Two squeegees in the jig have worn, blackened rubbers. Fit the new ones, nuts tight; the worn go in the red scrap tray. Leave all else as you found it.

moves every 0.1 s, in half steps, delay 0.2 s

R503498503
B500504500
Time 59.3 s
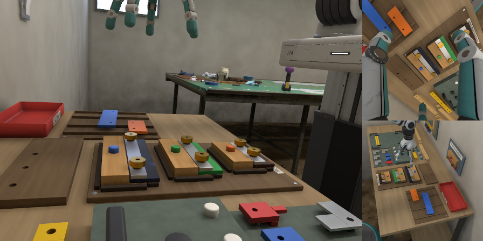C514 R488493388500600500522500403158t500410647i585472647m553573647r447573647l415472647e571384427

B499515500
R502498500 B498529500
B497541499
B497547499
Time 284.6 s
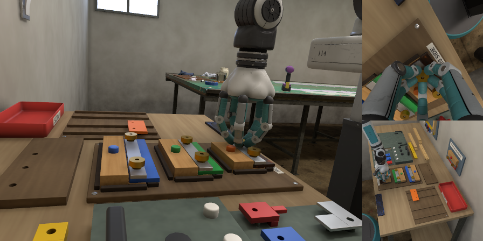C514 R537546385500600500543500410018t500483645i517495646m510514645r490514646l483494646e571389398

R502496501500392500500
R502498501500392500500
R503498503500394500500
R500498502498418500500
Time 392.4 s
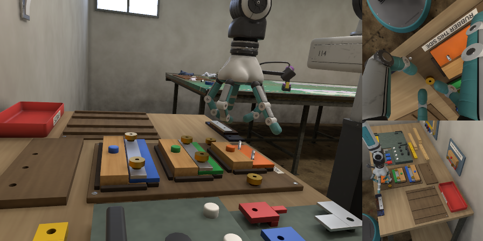C514 R536541406500600499403500476043t500469635i609465633m517523632r483523632l388464630e575384411

R497502599t500500499i505498495m500501501
R498502595t500502498i503499497m499499499r501498499l500500499
R498502587t500502499m500499500r500500501l498499498
R499502572m500499500r500500501l497499497
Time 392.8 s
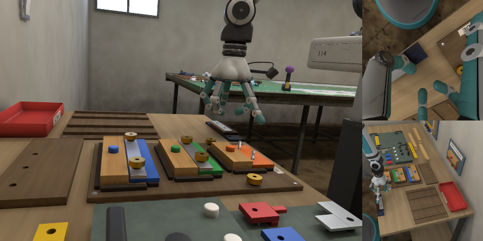C514 R535541425500600499403500476042t500470633i609465633m516523632r484522632l389464631e575384420

R499506556t500502500i502499498r500501500
R499512537l498499498
R499518521
R502512508i504499496
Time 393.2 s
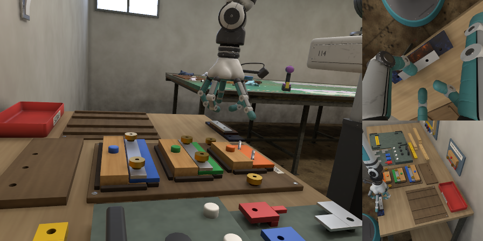C514 R535543440500600499403500476039t500472632i608465634m516522632r484522632l388464630e573386429

R502504501
hold
hold
hold
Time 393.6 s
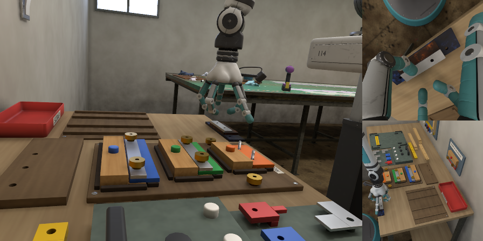C514 R535545441500600500403500476039t500472632i608465634m516522632r484522632l387463629e571388430

hold
hold
R502498500
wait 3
R502512501
R504526501
R504534501
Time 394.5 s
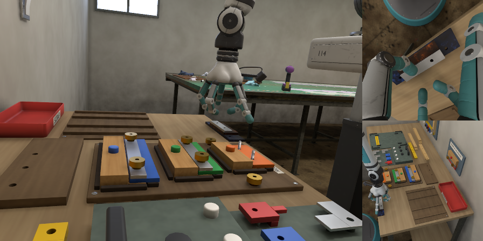C514 R535545440500600500403500476039t500472632i608465634m516522632r484522632l387463629e571388430

R502534501
R502528501
R502522501
R502512500
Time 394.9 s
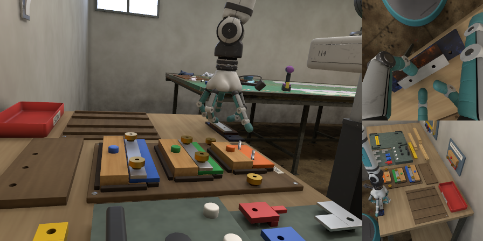C514 R535552441500600500403500476039t500472632i608465634m516522632r484522632l387463629e565393432

hold
hold
Rt500502500i505498495m499499500r500499500
Rt500505500m497496500r502496500
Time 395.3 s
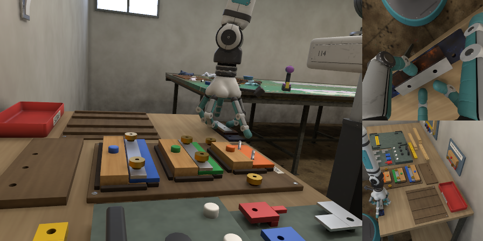C514 R535554440500600500403500476039t500472632i608465634m516522632r484522632l387463629e563394432

Rt500508500m495494500r505493500
Rt500510500m494492500r506491500
Rt500511500m493491500r507491500
Rt500499499i503499497m500500499r500500499l501500501
Rt500500496i501500499m500499496r500499496l503501503
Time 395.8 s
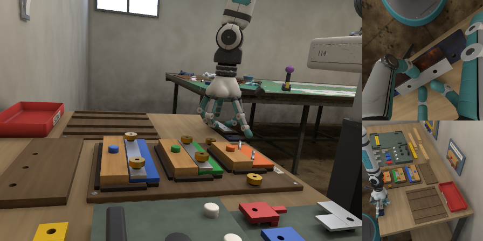C514 R535554440500600500403500476024t500480633i609465633m512517633r488517633l387463629e563394432

R502502501t500500496i498501502l506502506
R502498501t500505498i496501503m499496498r502496498l508503507
R502488501i496501503m499496500r501496500
R502476500l505502504
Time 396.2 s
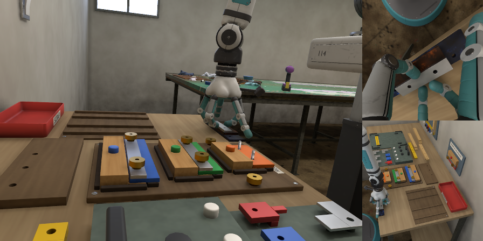C514 R535554441500600500403500476025t500480631i607465635m511517631r489517631l391464633e563394433

R502464500i495502503r501495498l505502503
R502456500i495502503m499496498l504501503
R501458498i495502503l505501503
R504464489i494502503l505502503
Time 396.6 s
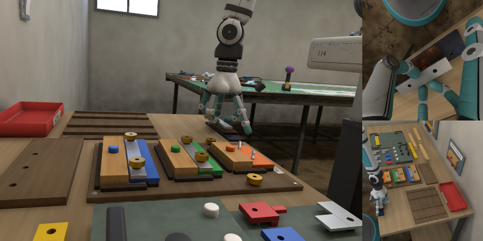C514 R535549440500600500403500476024t500480633i601467638m511516633r489516633l398467638e569389431

R505476468i494502503m499496498l503501502
R504486448l503501502
R505494427l503501502
R508498412l502501501
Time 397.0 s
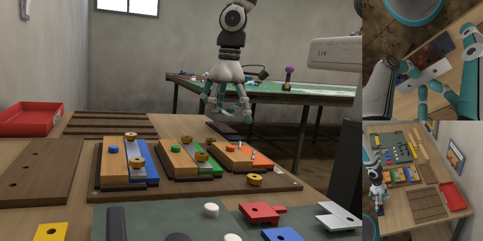C514 R535543437500600500403500476023t500480633i595469642m511516633r489516633l403468641e573386428

R507500402
R508500397
R510500395m500495498r500495498l501500500
R508500395
